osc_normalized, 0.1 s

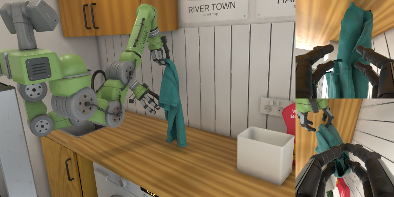R 636 -75 1382, 41 7 -91, 87 27 41, 0, tips 18 -3 147, 18 6 148, -18 5 147, -18 -11 148. L 605 -43 1153, 35 -63 -69, 88 48 0, 42, tips 18 29 146, 18 -29 146, -18 -29 146, -18 29 146. Base. Camera -300 -1005 1567, 64 72 -27, 74 -67 -8

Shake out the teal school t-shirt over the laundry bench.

[0.000, 0.000, 0.000, 0.000, 0.000, 0.000, 1.00, 0.000, 0.000, 0.000, 0.000, 0.000, 0.000, 0.000, 0.000, 0.000, 0.000, 0.000, 0.000, 0.007, -0.017, 0.000, 0.000, 0.000, 0.000, 0.33, 0.000, 0.000, 0.000, 0.000, 0.000, 0.000, 0.000, 0.000, 0.000, 0.000, 0.000, 0.000, 0.000, 0.000, 0.000]
